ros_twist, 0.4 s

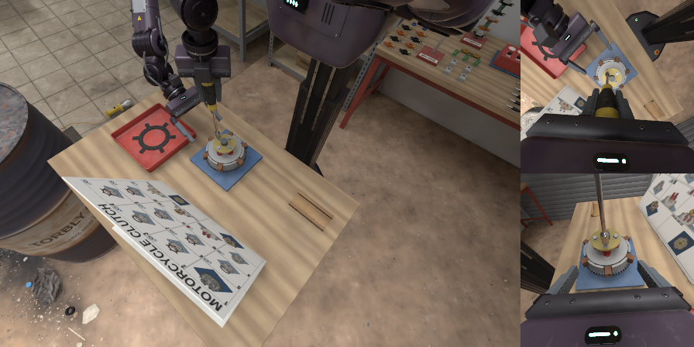R 341 -179 937, 0 84 -54, 100 0 0, 110. L 340 -118 1111, 0 -1 -100, -69 73 0, 29. Base. Camera 611 255 1539, -38 -28 -88, -65 76 4

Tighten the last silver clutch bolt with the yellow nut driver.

right_twist: {linear: {x: 0.000, y: 0.000, z: 0.000}, angular: {x: 0.00, y: 0.00, z: 0.00}}
right_gripper: {position: 0.110}
left_twist: {linear: {x: 0.004, y: 0.000, z: 0.000}, angular: {x: 0.00, y: 0.00, z: 2.09}}
left_gripper: {position: 0.000}
cmd_vel: {linear: {x: 0.000, y: 0.000}, angular: {z: 0.000}}
